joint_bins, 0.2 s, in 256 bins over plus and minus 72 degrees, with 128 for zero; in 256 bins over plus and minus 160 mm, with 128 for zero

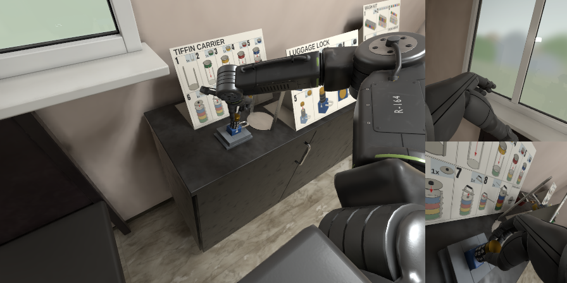R joints 115 60 -128 105 61 -80 109, 529 -387 103, 0 0 -100, 51 -86 0, 19, tips 12 24 104, 21 53 105, 5 58 105, -9 36 47, -18 35 43. L joints 75 114 -13 131 90 -65 98, 340 358 528, 80 -39 -46, -57 -75 -34, 81, tips 13 10 103, 18 -89 104, 3 -89 105, -11 -90 102, -24 -88 86. Torso joints 680. Base. Head -32 46. Camera 122 -43 525, 59 -37 -72, -53 -85 0

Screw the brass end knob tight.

128 128 128 128 128 128 128 14 126 123 131 128 131 129 128 131 129 128 128 128 128 128 128 128 128 128 128 128 128 128 255 128 128 128 128 128 128 128 128 128 128 128 128 128 128 128 128 128 128 128 128 128
